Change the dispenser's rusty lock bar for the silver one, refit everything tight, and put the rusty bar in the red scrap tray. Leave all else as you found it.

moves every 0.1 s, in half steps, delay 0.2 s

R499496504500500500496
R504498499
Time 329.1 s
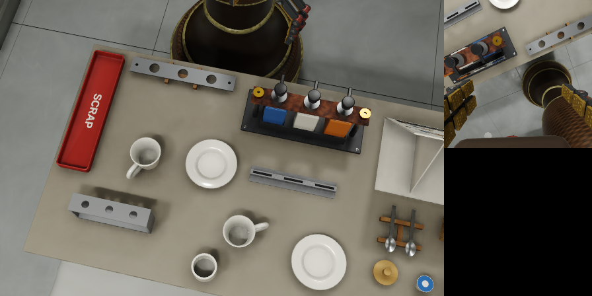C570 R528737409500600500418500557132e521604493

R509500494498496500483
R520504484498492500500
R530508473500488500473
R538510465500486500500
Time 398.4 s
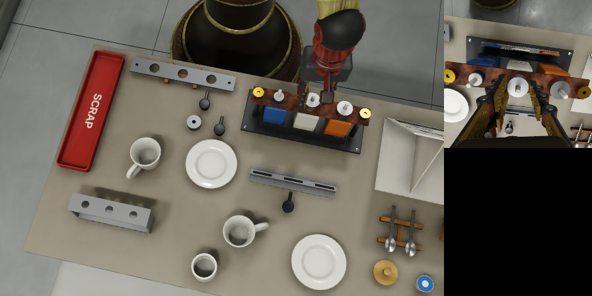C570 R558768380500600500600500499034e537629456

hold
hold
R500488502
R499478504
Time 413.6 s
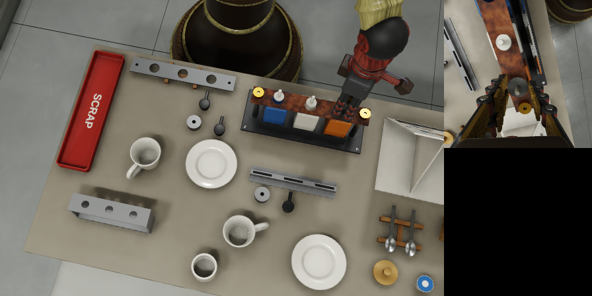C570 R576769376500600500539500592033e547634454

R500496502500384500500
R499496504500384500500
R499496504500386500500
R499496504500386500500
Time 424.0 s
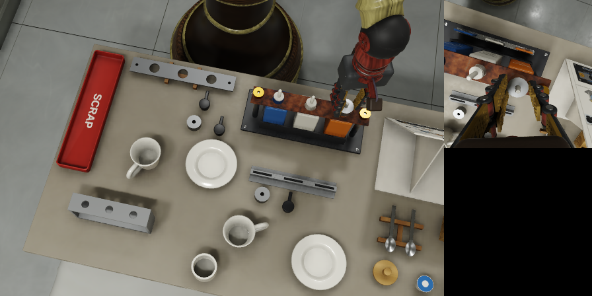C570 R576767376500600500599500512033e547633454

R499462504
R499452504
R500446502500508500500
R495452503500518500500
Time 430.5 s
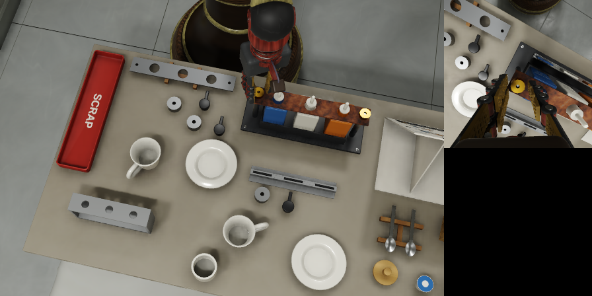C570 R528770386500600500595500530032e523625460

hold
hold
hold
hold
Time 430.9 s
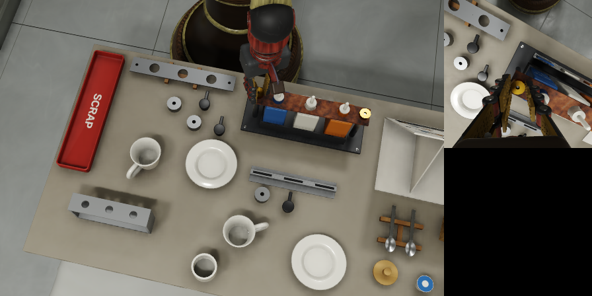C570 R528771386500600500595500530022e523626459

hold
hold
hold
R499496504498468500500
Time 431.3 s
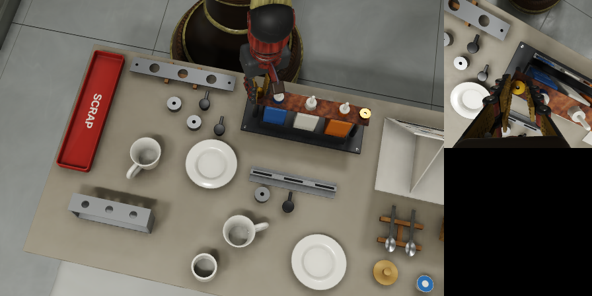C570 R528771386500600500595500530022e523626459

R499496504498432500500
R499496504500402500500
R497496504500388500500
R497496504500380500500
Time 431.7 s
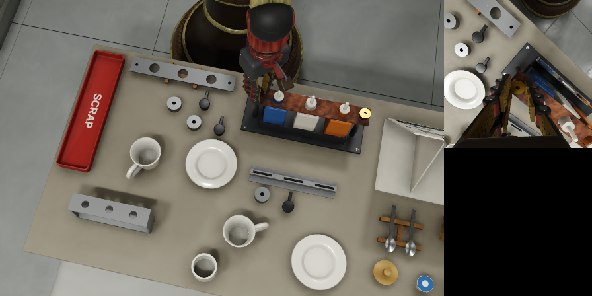C570 R528771386500600500575500566021e523626459

R497494504500378500500
R497494504500376500500
R497494504500376500500
R497494504500376500500
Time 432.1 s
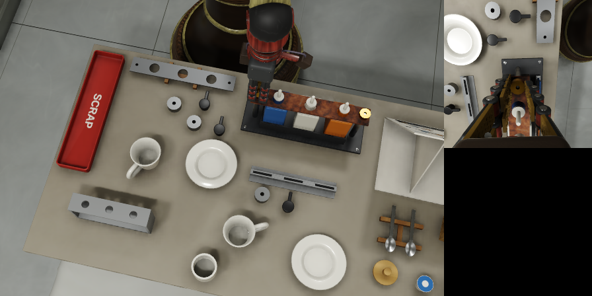C570 R528771386500600500509500600021e523626459

R497496504500376500500
R498496502500376500500
R498496502500376500500
R500494502500378500500
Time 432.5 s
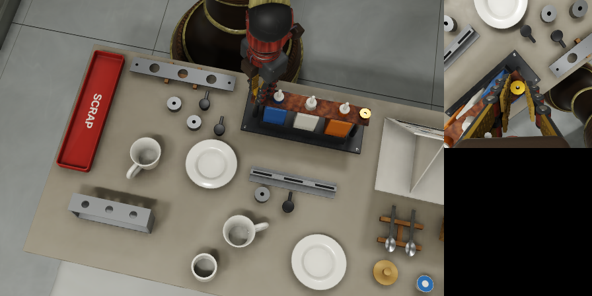C570 R528771386500600500429500570021e523626459

R500494502500378500500
R500496502498376500500
R500496502498376500500
R500496502500376500500
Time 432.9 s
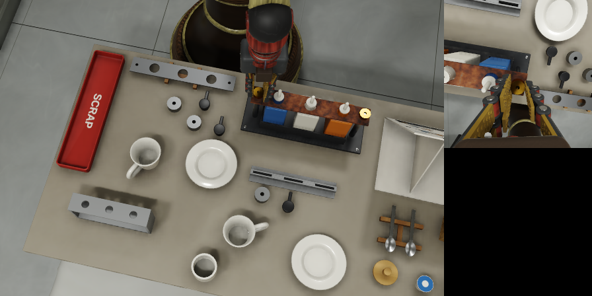C570 R528771386500600500401500490021e523626459

R500496502500376502500
R500494502500376502500
R500494502500378500500
R499496504498378500500
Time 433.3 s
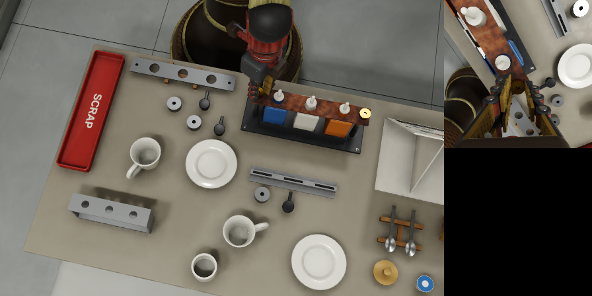C570 R528771386500600500446500416021e523626459

R499496504498376500500
R499496504498376500500
R499496504498376500500
R499494504498376500500
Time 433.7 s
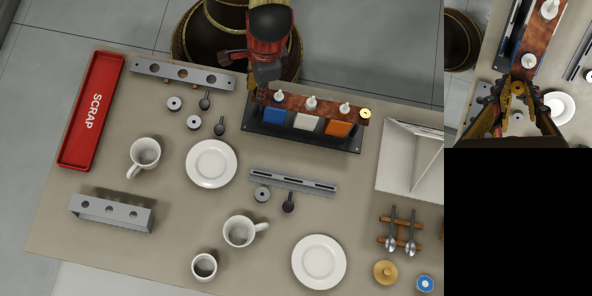C570 R528771386500600500541500409021e523626459

R499494504498382500500
R499496504498404500500
R499496504500432500510
R499496504500464500508
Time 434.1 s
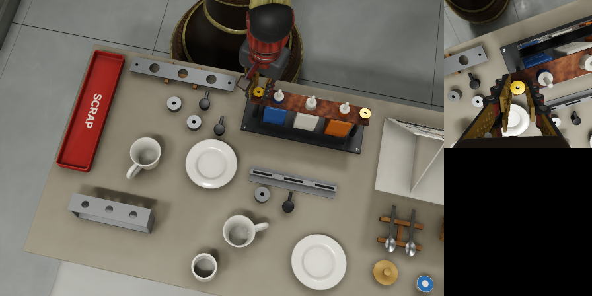C570 R528771386500600500592500460021e523626460

hold
hold
hold
Re502492482
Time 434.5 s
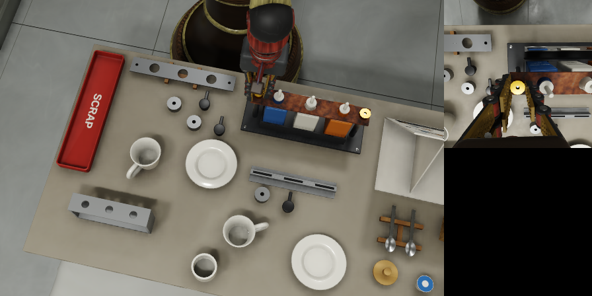C570 R528771386500600500598500482023e523626460

R500496502500504500500
R500496502500530500500
R500496502500562500500
R499496504498590500500
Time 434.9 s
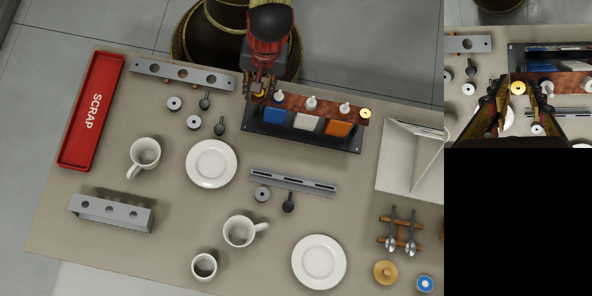C570 R528771386500600500598500479030e523625459

R500496502500608500500
R500496502500616500500
R500496502500618500500
R500496502500618500500
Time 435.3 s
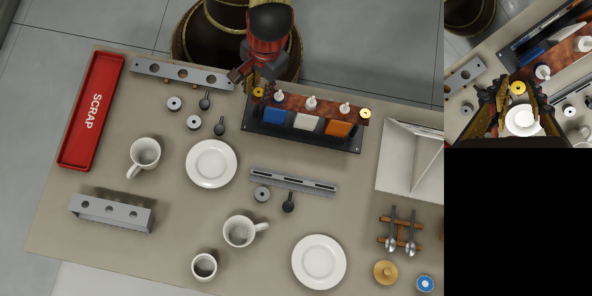C570 R528771386500600500564500423030e523625459

R500496502500618500500
R497496504500618500500
R499496504500618500500
R499496504500620500500
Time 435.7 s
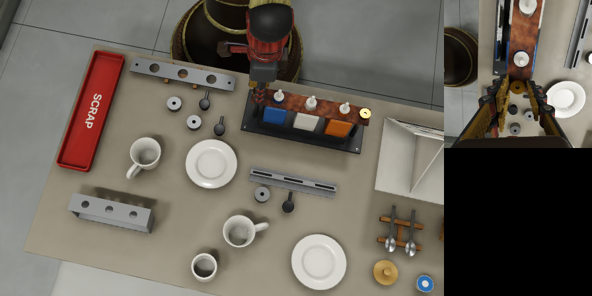C570 R528771386500600500474500403030e523626459

R500496502500618500500
R500496502500618500500
R499496504500618500500
R499496504500618500500
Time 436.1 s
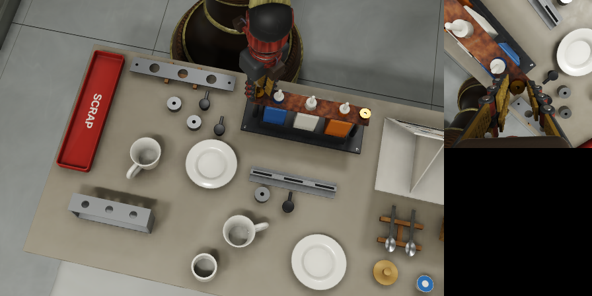C570 R528771386500600500410500456030e523626459

R499496504500618500500
R499496504500618500500
R499496504500618500500
R499496504498618500500
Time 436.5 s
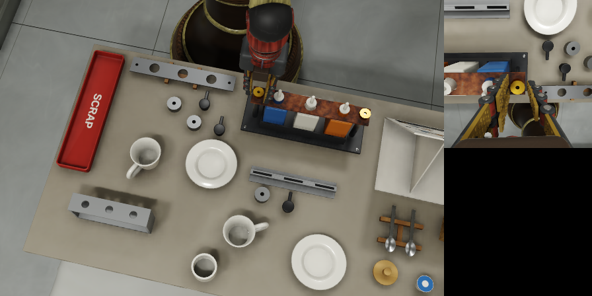C570 R528771386500600500408500538030e523626459

R499496504498618500500
R501496504500618500500
R502496502500620500500
R500498502500620500500
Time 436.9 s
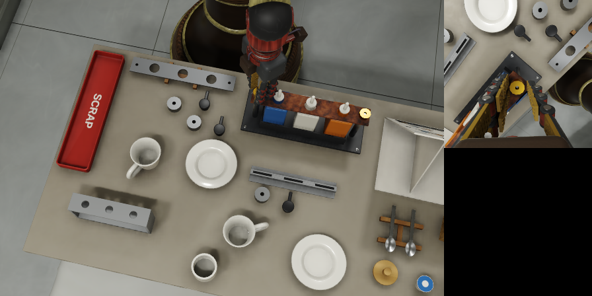C570 R528771386500600500468500595030e523625459

R500496502500614500500
R499496504500592500500
R501496504498564500487
R499496504498534500500
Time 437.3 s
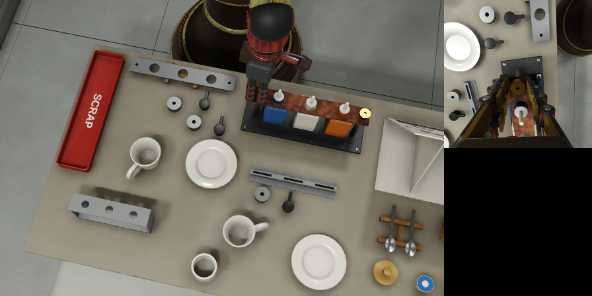C570 R528771386500600500538500592030e523626459

R500496502
hold
hold
R500496502500500500500
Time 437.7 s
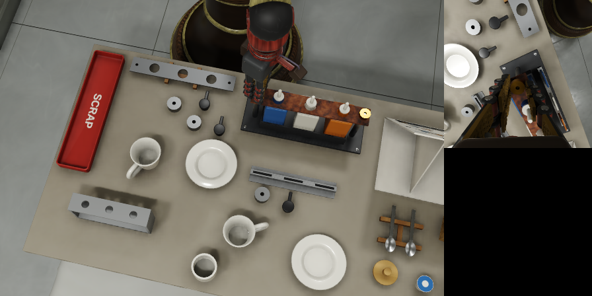C570 R528771386500600500557500582023e523625460

hold
hold
hold
hold
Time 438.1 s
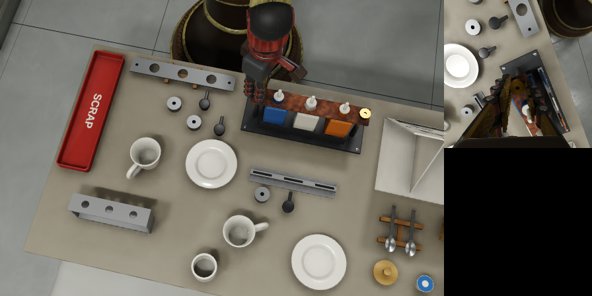C570 R528771386500600500557500582022e523625459

R500496502500470500500
R500496502500436500500
R500496502500408500500
R500496502500392500500
R500496502500384500500
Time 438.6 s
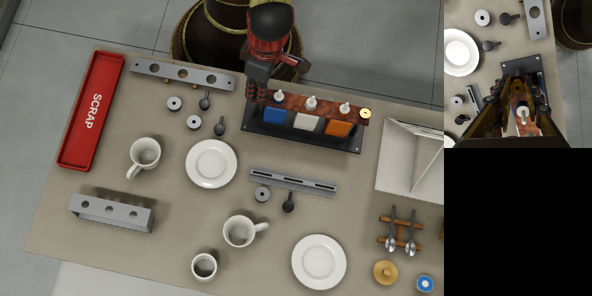C570 R528771386500600500531500595022e523626459

R500496502500382500500
R500496502500380500500
R500496502500380500500
R500496502500382500500
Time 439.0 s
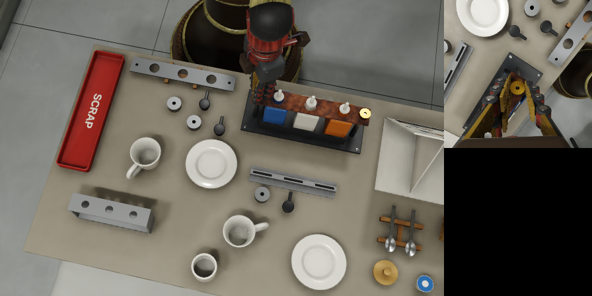C570 R528771386500600500441500581022e523626459

R500496502500382500500
R499496504500382500500
R499496504500382500500
R499496504500382500500
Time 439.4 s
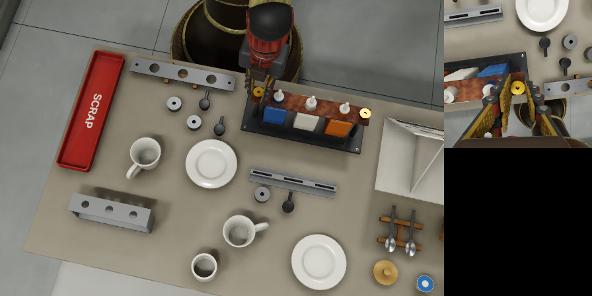C570 R528771386500600500402500520022e523626459

R499496504500382500500
R499496504500382500500
R499496504500382500500
R499496504500380502500
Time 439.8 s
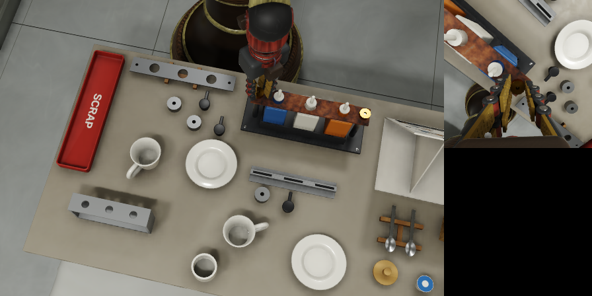C570 R528771386501600500427500432022e523626460

R499496504500380502500
R499496504500382502500
R499496504500382500500
R499496504500382500500
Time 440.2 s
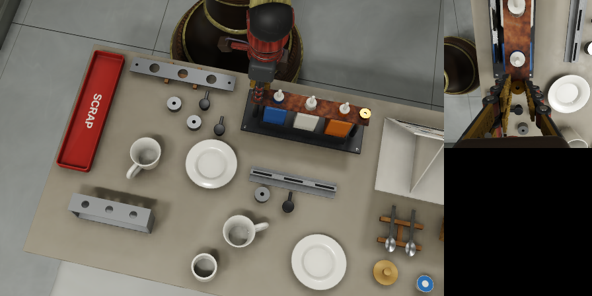C570 R528771386500600500493500400022e523626460

R499496504500382500500
R499496504500382502500
R499496504500384500500
R499496504500406500500
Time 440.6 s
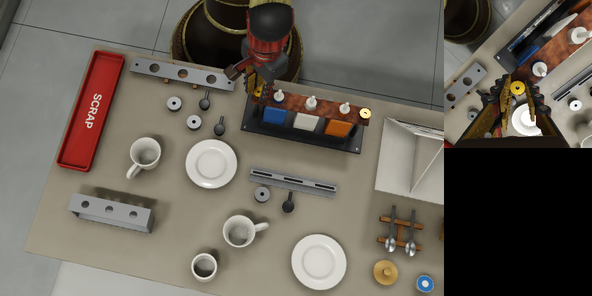C570 R528771386500600500570500428022e523626459

R497496504500434500510
R497496504498466500507
hold
Re504498480
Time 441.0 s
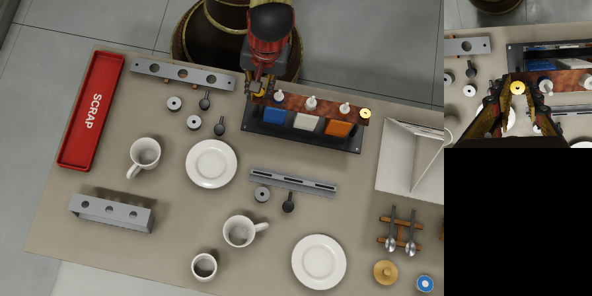C570 R528770386500600500598500482022e523626460

hold
R502498502
R502498502500504500500
R501498504500530500500
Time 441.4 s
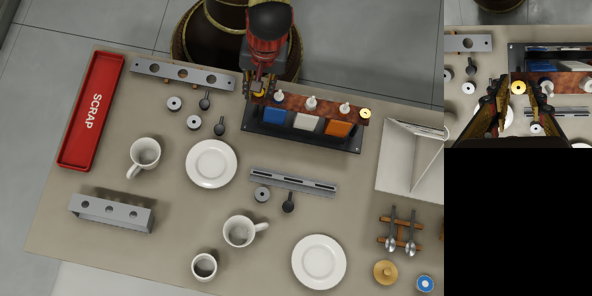C570 R528770386500600500598500482029e523625459

R500496502500562500500
R500496502500592500500
R500496502500608500500
R500496502500616500500
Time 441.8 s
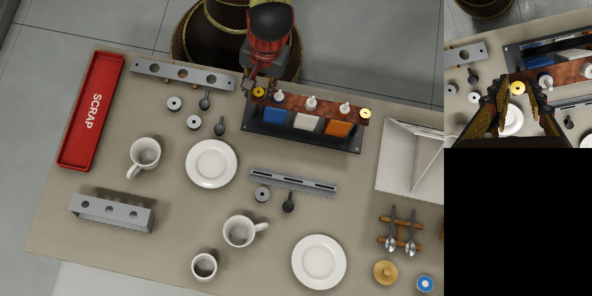C570 R528771386500600500589500454029e523625459

R498496502500618500500
R498496502500618500500
R497496504500618500500
R499496504500618500500
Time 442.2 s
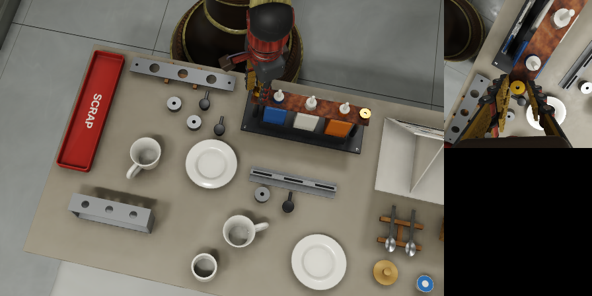C570 R528771386500600500526500403029e523625459

R499496504500618500500
R500496502500618500500
R500496502500618500500
R500496502500618500500
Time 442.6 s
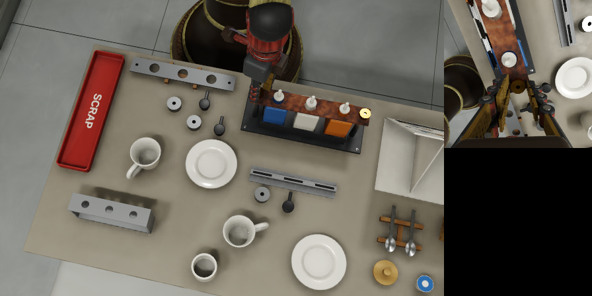C570 R528771386500600500445500417029e523625459

R499496504500618500500
R499496504500620500500
R499496504498620500500
R500496502498618500500
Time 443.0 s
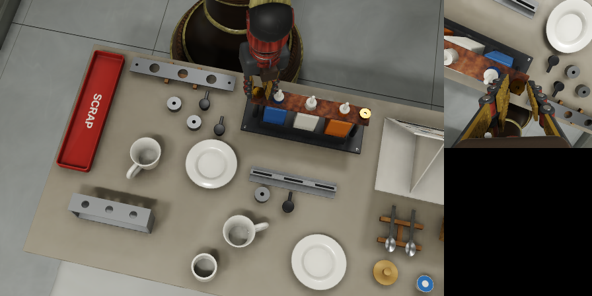C570 R528770386500600500401500486029e523625459

R499496504500618500500
R499496504500618500500
R499496504500618500500
R502496502500618500500
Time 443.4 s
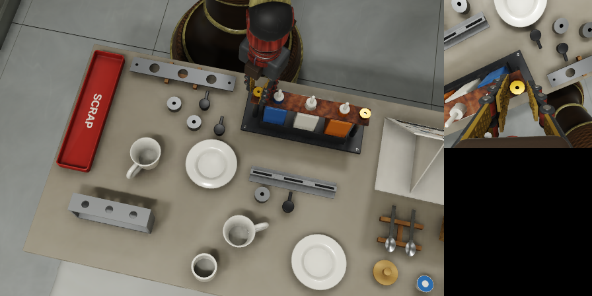C570 R528771386500600500432500573029e523625459

R502496502500618500500
R502496502498618500500
R499498504498614500500
R499496504500592500500
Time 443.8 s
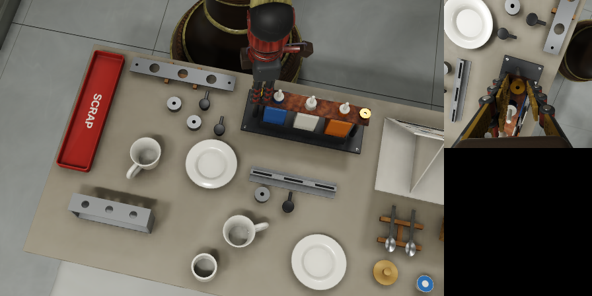C570 R528770386500600500499500600029e523625459

R499496504500566500488
R500496502500534500500
hold
Re501496486
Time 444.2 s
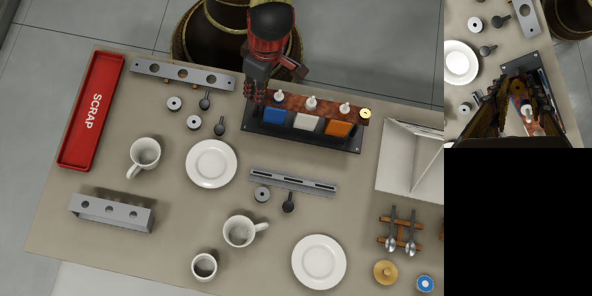C570 R528770386500600500556500583029e523625459

R500496502498500500500
hold
hold
hold
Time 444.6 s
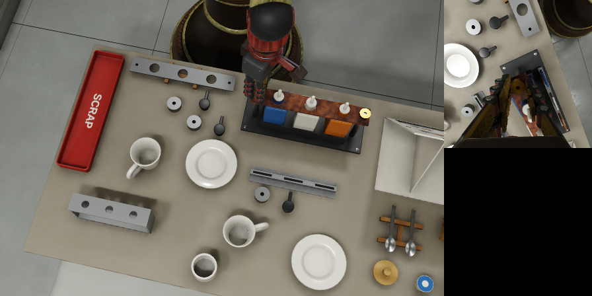C570 R528770386500600500557500582023e523625459

R501496504500500500494
hold
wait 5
R499496504500470500500
R499496504500436500500
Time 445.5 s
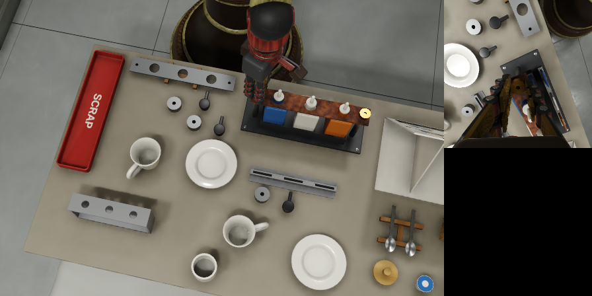C570 R528770386500600500557501582022e523625459

R499496504500406500500
R499496504500392500500
R499496504500384500500
R499496504502382500500
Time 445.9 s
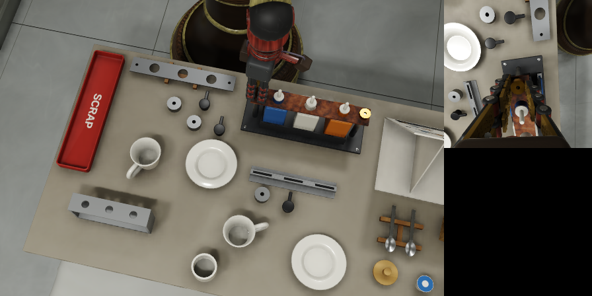C570 R528770386500600499521501598022e523625459

R499496504500382500500
R499496504500382500500
R499496504500382500500
R499496504500380500500
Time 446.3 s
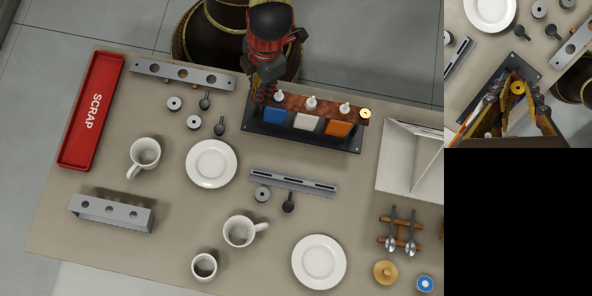C570 R528770386500600500442500581022e523625459

R499496504500380502500
R499496504500382502500
R499496504500382502500
R499496504500382500500
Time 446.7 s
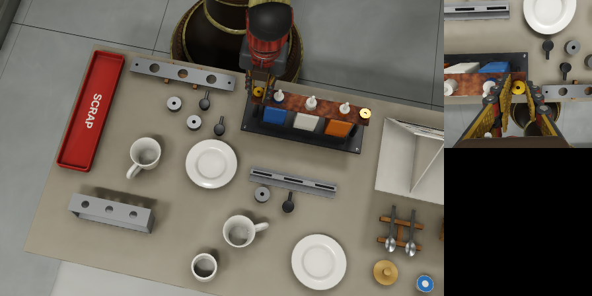C570 R528770386500600500400500509022e523625459

R499496504500382500500
R499496504500382502500
R499496504500380502500
R499496504500380500500
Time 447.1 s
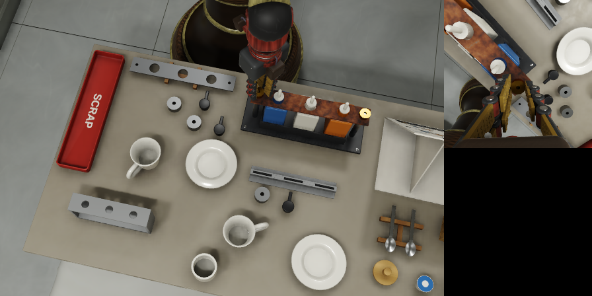C570 R528770386501600500427500432022e523625459

R499496504500382500500
R499496504500382502500
R499496504500382502500
R499496504500382500500
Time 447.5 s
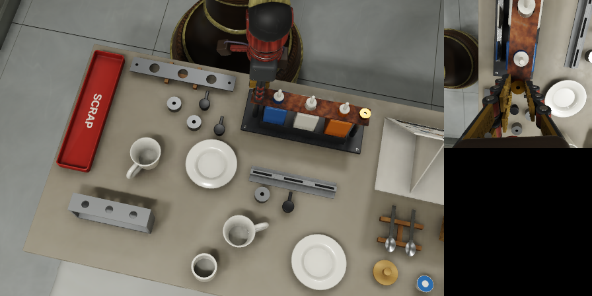C570 R528770386501600500503500400022e523625459

R499496504500382500500
R499496504500386500500
R499496504500406500500
R499496504500434500510
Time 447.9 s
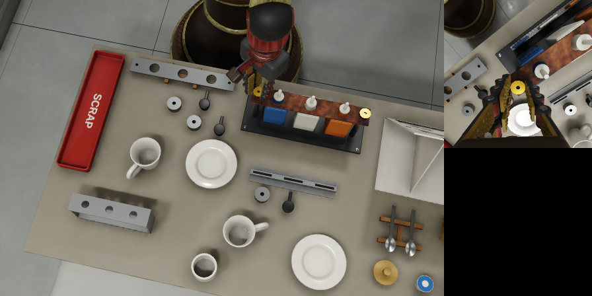C570 R528770386500600500577500436022e523625459

R499496504500466500507
R499496504500488500500
hold
hold
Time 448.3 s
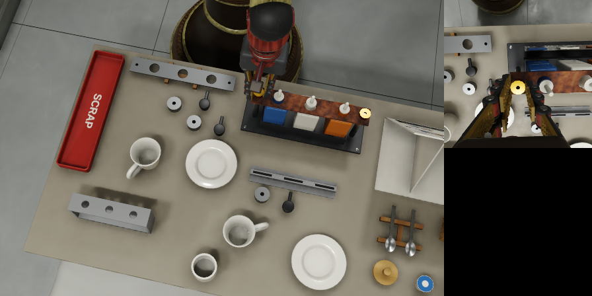C570 R528770386500600500598500481022e523625459

R500496500
R500496500498506500500
R500496500500532500500
R500496502500562500500
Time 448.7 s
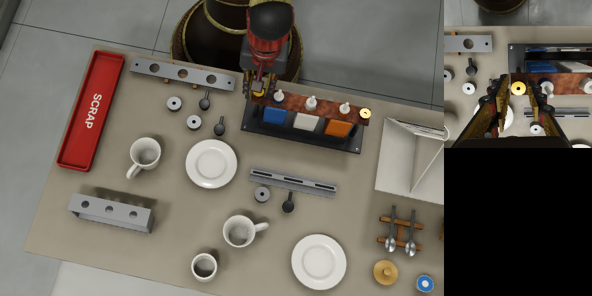C570 R528770386500600500598500482029e523625459

R500496502500590500500
R500496502500608500500
R500496502500616500500
R500496502500618500500
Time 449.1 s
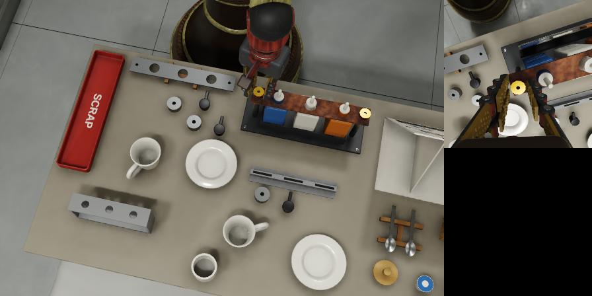C570 R528770386500600500584500446029e523625459

R500496502498618500500
R500496502500618500500
R499496504500618500500
R498496502500618500500
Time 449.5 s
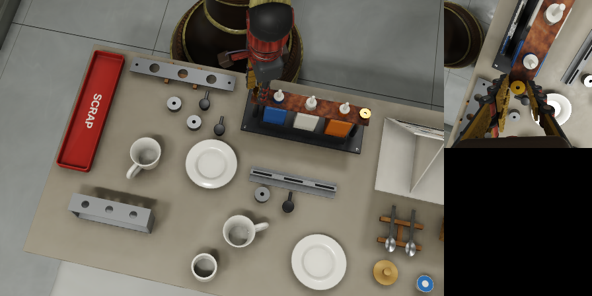C570 R528770386500600500516500401029e523625459

R499496504500618500500
R499498504500618500500
R499498504500618500500
R499496504500618500500
